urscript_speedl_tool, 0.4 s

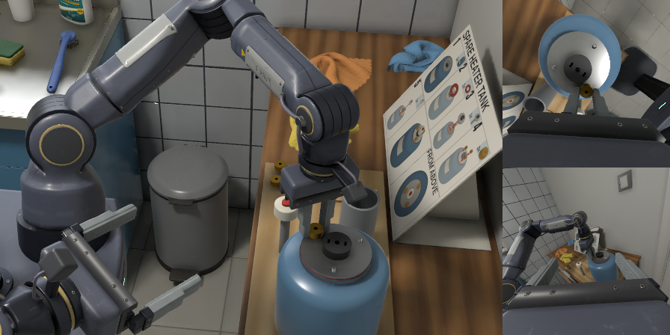R -98 600 538, 70 14 70, 67 21 -71, 110. L 116 794 768, 0 100 0, -93 0 -37, 24. Base. Camera 1773, 1 66 75, 100 -2 0

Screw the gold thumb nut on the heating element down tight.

speedl(in_tool([0.000, 0.000, 0.000, 0.00, 0.00, 0.00]), a=5) # right
rq_move(0) # right
speedl(in_tool([0.000, -0.004, 0.000, 0.00, 0.00, 1.03]), a=5) # left
rq_move(255) # left
set_base([0.000, 0.000, 0.000])
